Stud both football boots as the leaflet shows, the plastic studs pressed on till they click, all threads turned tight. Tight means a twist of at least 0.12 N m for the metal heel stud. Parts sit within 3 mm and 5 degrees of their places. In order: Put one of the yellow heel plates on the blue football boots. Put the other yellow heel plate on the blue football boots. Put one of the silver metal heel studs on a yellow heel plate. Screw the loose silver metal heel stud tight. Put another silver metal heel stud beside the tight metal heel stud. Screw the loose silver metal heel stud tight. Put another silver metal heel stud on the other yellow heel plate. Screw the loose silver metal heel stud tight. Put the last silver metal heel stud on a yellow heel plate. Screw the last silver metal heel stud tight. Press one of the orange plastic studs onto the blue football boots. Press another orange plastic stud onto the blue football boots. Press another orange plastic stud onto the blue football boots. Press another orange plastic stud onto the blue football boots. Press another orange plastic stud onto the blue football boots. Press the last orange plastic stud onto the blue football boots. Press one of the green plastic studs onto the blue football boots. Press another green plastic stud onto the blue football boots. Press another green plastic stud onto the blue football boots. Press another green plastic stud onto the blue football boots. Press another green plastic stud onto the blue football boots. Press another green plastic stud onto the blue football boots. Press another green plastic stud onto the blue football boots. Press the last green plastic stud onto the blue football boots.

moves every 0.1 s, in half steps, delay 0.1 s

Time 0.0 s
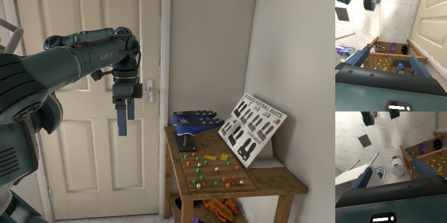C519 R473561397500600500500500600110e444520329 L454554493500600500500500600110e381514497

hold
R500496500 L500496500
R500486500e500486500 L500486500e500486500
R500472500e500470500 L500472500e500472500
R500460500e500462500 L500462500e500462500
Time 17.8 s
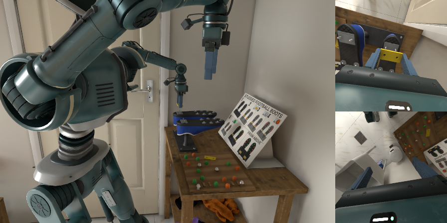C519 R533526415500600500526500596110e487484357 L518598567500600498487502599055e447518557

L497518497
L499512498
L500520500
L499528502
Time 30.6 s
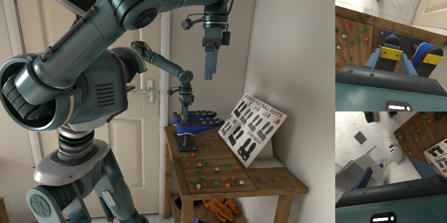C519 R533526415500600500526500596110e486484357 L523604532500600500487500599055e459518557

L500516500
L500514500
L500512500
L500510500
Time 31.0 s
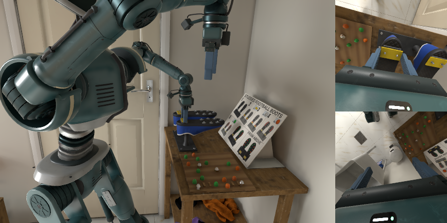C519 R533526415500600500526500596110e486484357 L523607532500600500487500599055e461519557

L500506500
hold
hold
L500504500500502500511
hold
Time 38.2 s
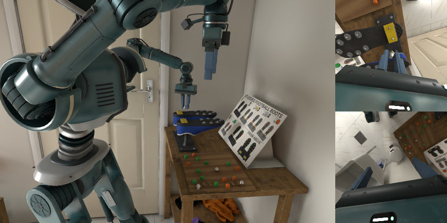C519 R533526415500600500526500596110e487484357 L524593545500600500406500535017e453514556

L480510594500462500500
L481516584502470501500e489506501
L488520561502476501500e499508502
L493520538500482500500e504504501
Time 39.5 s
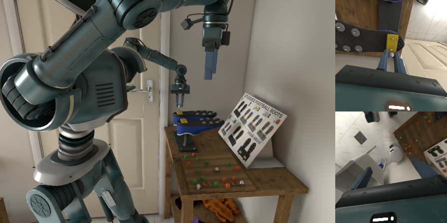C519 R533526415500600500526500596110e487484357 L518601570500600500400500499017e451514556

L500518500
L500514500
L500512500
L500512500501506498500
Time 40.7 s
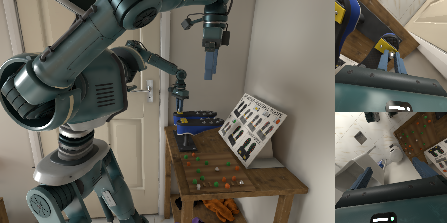C519 R533526415500600500526499596110e487484357 L518606570500600500452500588017e452518557

L500504500501604498500
L500504500502604501500
L500504500502604501500
L500504500501602498500
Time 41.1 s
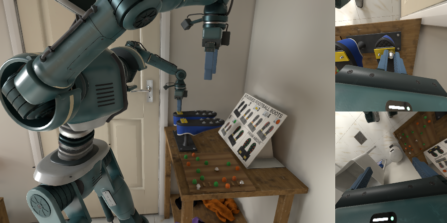C519 R533526415500600500526500596110e487484357 L518606570500600500528500596017e451518557

L500504500501602498500e498508501
L500504500502604501500
L501504498502604501500
L501504498502604499500
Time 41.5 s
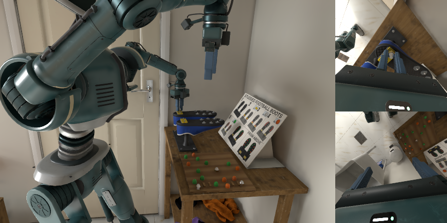C519 R533526415500600500526500596110e487484357 L518606570500600500587500549017e451519557

L498504499501604498500e496508501
L498504499500604500500
L499504498500604500500
L499504498501604498500
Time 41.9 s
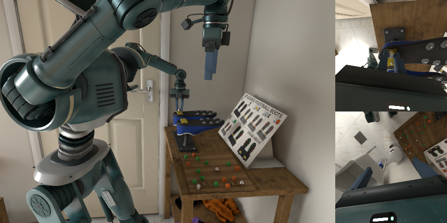C519 R533526415500600500526500596110e487484357 L518606570500600500599500483017e450520557

L499504498501604498500e498510501
L498504499500596500500
L498504499500560500500
L498504499500522500500
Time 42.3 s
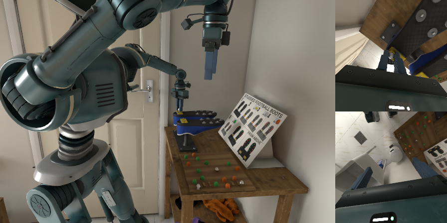C519 R533526415500600500526500596110e486484357 L518606570500600500552500415017e450522557

hold
hold
L498504499500500500510
L498504499500500500508
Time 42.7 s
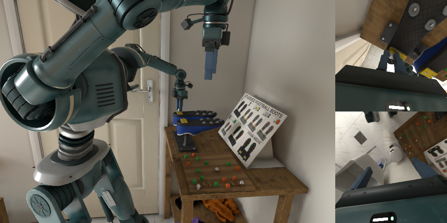C519 R533526415500600500526500596110e486484357 L518606570500600500544500410017e450522557

hold
hold
hold
hold
L500500500500492500500
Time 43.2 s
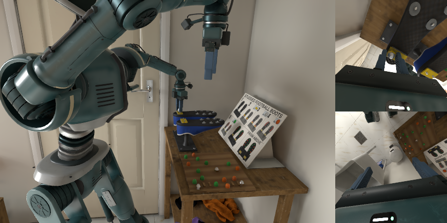C519 R533526415500600500526500596110e486484357 L518607570500600500544500410025e450522557

L500500500500456500500
L500500500500416500500
L500500500498398499500
L500500500498394499500e502500501
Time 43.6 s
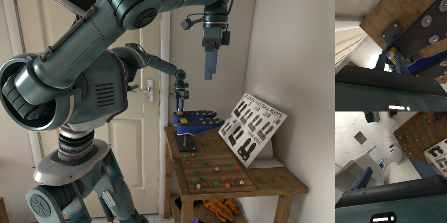C519 R533526415500600500526500596110e486484357 L518607570500600500578500437025e450521557

L500500500499394502500
L500500500499394502500
L502500501500394500500
L500500500498394499500e500500500
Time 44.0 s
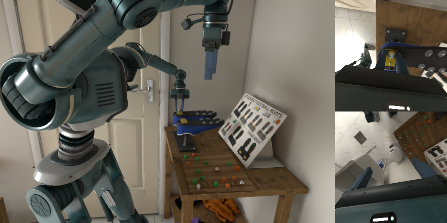C519 R533526415500600500526500596110e487484357 L518607570500600500599500512025e451520557

L501500498498394499500
L500500500499394502500
L500500500499396502500
L500500500500394500500
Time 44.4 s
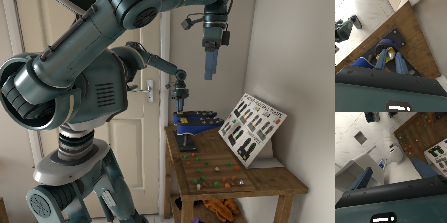C519 R533526415500600500526500596110e487484357 L518607570500600500560500580025e451519557

L500500500498394499500e498498499
L500500500498394499500
L500500500500394500500
L500500500499396502500
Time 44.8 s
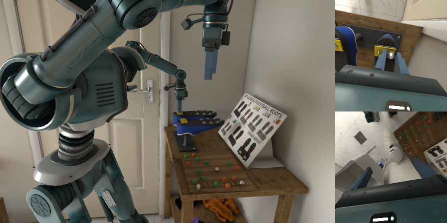C519 R533526415500600500526500596110e487484357 L518607570500600500494500600025e451518557

L500500500498394499500
L500500500498394499500e500500500
L500500500500394500500
L500500500500394500500
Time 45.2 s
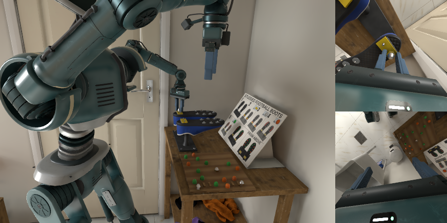C519 R533526415500600500526500596110e487484357 L518607570500600500417500556025e452517557

L500500500498396499500
L500500500498394499500
L500500500499394502500
L500500500499394502500e504496499
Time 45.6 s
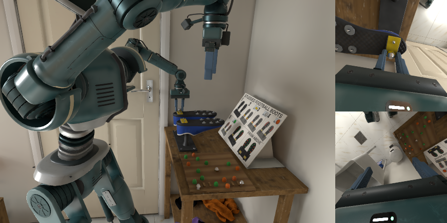C519 R533526415500600500526500596110e487484357 L518607570500600500402500480025e453515556

L500500500498394499500
L500500500498402499500
L500500500500440500500
L500500500500480500500
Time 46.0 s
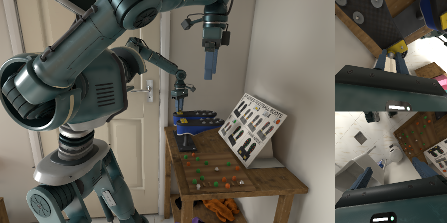C519 R533526415500600500526500596110e487484357 L518607570500600500441500419025e454513556

L500500500
hold
L500500500500500500475
hold
hold
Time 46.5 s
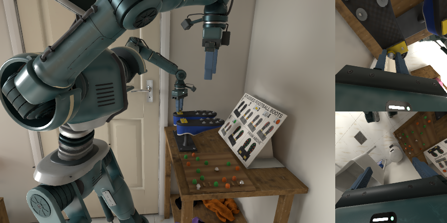C519 R533526415500600500526500596110e487484357 L518607570500600500444500417023e454513556

hold
L500500500500508500500
L500500500502546501500
L500500500502584501500
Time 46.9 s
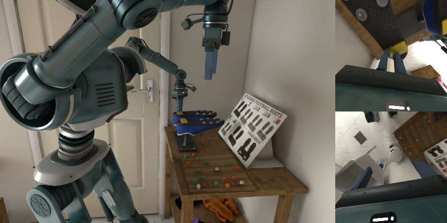C519 R533526415500600500526500596110e487484357 L518607570500600500442500418017e454513556

L500500500500602500500e491510502
L500500500501606498500
L500500500501606498500
L500500500502606499500
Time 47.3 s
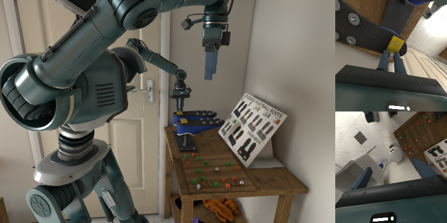C519 R533526415500600500526500596110e487484357 L518607570500600500403500476017e453515556

L500500500502604499500
L500500500501604498500
L500500500500606500500e493512502
L500500500500606500500
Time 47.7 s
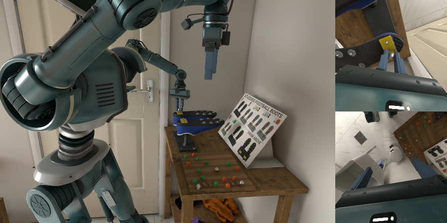C519 R533526415500600500526500596110e486484357 L518607570500600500410500544017e453516557

L500500500501606498500
L498500499502606499500
L498500499502606499500
L498500499500606500500
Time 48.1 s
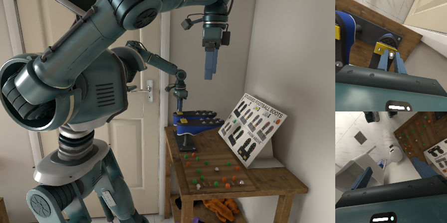C519 R533526415500600500526500596110e486484357 L518607570500600500470500595017e452518557

L498500499500606500500
L498500499502606501500e498508501
L498500499502606501500
L498500499501606498500
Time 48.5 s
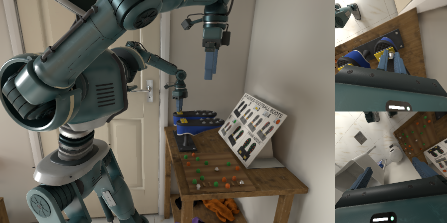C519 R533526415500600500526500596110e486484357 L518607570500600500557500582017e451519557

L498500499501606498500
L498500499502606499500
L498500499502606499500e498508501
L498500499502606501500
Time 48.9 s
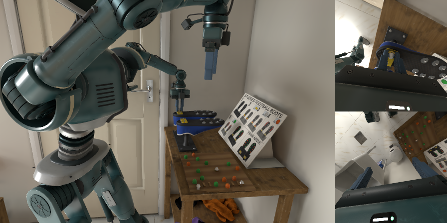C519 R533526415500600500526500596110e486484357 L518607570500600499597500526017e451520557

L498500499502604501500
L498500499501604498500
L498500499501606498500
L498500499501600498500e496508501
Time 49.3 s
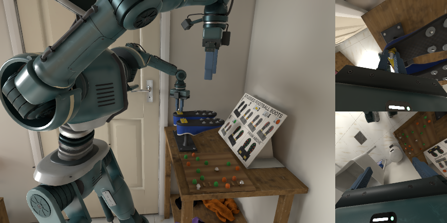C519 R533526415500600500526500596110e487484357 L518607570500600500580500440017e450521557

L500500500500562500500
hold
hold
hold
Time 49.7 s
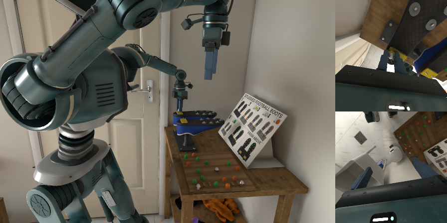C519 R533526415500600500526500596110e487484357 L518607570500600500544500410017e450522557

L498500499500500500510
L498500499500500500508
hold
hold
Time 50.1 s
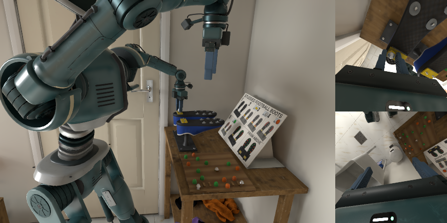C519 R533526415500600500526500596110e487484357 L518607570500600500544500410025e450522557

L502500501500476500500
L502500501500434500500
L500500500500404500500
L500498500500394500500e500500500
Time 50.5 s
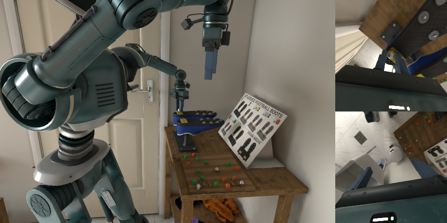C519 R533526415500600500526500596110e487484357 L518607570500600500571500429025e450521557

L500498500498394499500
L500500500498396499500
L500500500499394502500
L501500498499394502500
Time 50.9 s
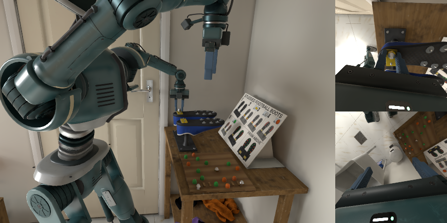C519 R533526415500600500526500596110e487484357 L518607570500600500600500502025e450520557

L500500500500394500500e500500500
L500500500500394500500
L500500500498394499500
L500500500498394499500
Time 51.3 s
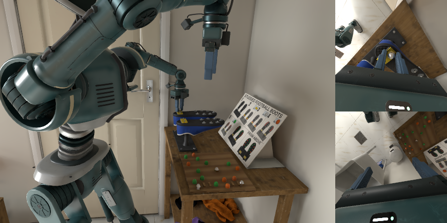C519 R533526415500600500526500596110e487484357 L518607570500600500568500574025e451520557

L500500500499394502500
L500500500499394502500
L500500500498396499500e500500500
L500500500498394499500
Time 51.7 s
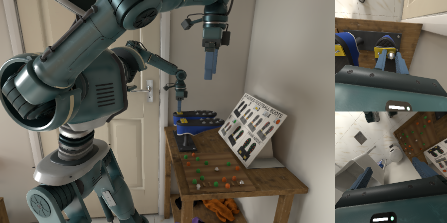C519 R533526415500600500526500596110e486484357 L518607570499600500504500600025e452518557

L500500500500394500500
L500500500500394500500
L500500500498394499500
L500500500498394499500e500500500
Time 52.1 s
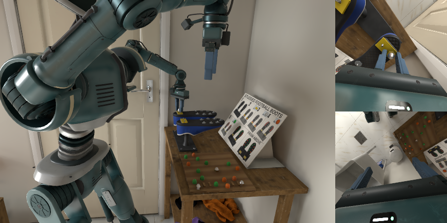C519 R533526415500600500526500596110e486484357 L518607570500600500431500572025e452517557

L500500500499394502500
L500500500499394502500
L500500500500394500500
L500500500498394499500
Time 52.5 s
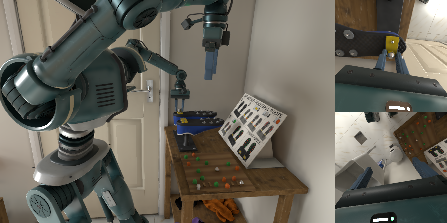C519 R533526415500600500526500596110e486484357 L518607570500600500400500500025e453516557

L500500500498394499500
L500500500500394500500e504496499
L500500500500418500500
L500500500500462500500
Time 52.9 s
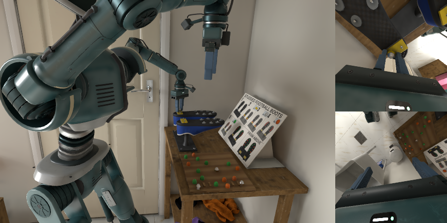C519 R533526415500600500526500596110e486484357 L518607570500600500431500428025e454514556

hold
L500500500500500500500
L500500500500500500475
hold
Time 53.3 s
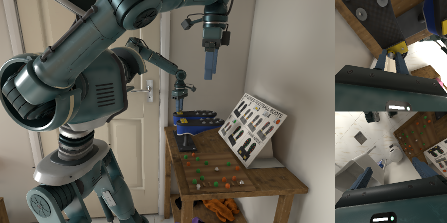C519 R533526415500600500526500596110e486484357 L518607570500600500444500417025e454514556

hold
hold
L500500500500508500500
L500500500500546500500
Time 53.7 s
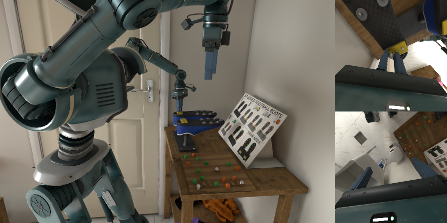C519 R533526415500600500526500596110e486484357 L518607570500600500444500417017e454514556

L500500500500584500500
L500500500500602500500
L500500500500606500500
L500500500502606499500
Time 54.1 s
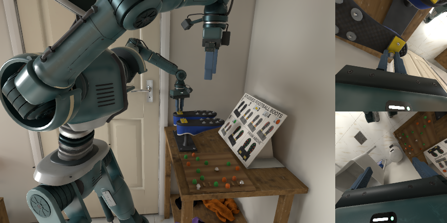C519 R533526415500600500526500596110e486484357 L518607570500600500406500466017e454515556

L500500500502604499500e491510502
L500500500501606498500
L500500500501606498500
L498500499501606498500
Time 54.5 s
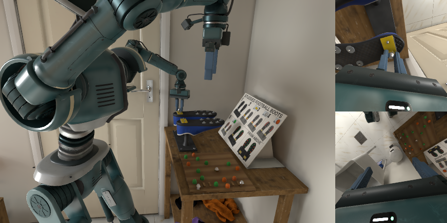C519 R533526415500600500526500596110e486484357 L518607570500600500406500535017e453516557

L498500499501606498500
L498500499501606498500
L498500499501606498500
L498500499500606500500
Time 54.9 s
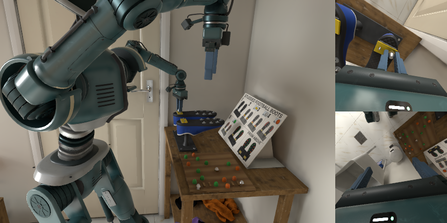C519 R533526415500600500526500596110e486484357 L518607570500600500470500595017e452517557

L498500499500604500500e493512502
L498500499500606500500
L498500499502606501500
L498500499502606499500
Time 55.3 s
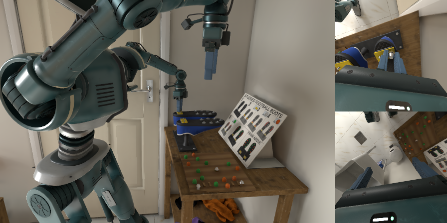C519 R533526415500600500526500596110e486484357 L518607570500600500548500588017e451519557

L498498499501606498500
L498498499502606501500
L498498499502606501500
L498498499501606498500e496508501
